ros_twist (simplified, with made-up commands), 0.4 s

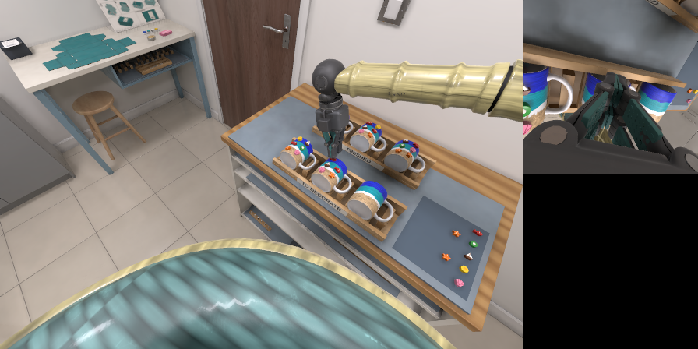R 655 85 929, -9 -37 -93, -20 -90 38, 0. Base. Camera 114 38 1438, 52 31 -80, 52 -86 0

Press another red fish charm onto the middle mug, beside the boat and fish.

twist: {linear: {x: -0.004, y: -0.011, z: -0.025}, angular: {x: 0.00, y: 0.00, z: 0.00}}
gripper: {position: 0.000}
cmd_vel: {linear: {x: 0.000, y: 0.000}, angular: {z: 0.000}}
